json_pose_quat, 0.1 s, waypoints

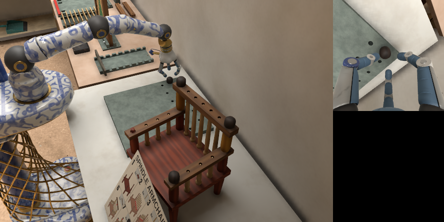R 732 60 88, 14 5 -99, 95 27 15, 47, tips 0 -32 146, 28 15 146, -27 16 146. Base. Camera 229 -1195 1064, 26 68 -68, 93 -36 -1
{"arm": {"position": [0.732, 0.060, 0.088], "rotation": [0.044, 0.600, 0.796, 0.062], "gripper": 0.047, "thumb": [0.000, -0.032, 0.146], "index": [0.028, 0.015, 0.146], "middle": [-0.027, 0.016, 0.146]}, "base": [0.000, 0.000, 0.000]}

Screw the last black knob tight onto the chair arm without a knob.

{"arm": {"position": [0.730, 0.056, 0.063], "thumb": [0.000, -0.031, 0.146], "index": [0.028, 0.016, 0.146], "middle": [-0.027, 0.015, 0.146]}, "base": [0.000, 0.001, 0.000]}
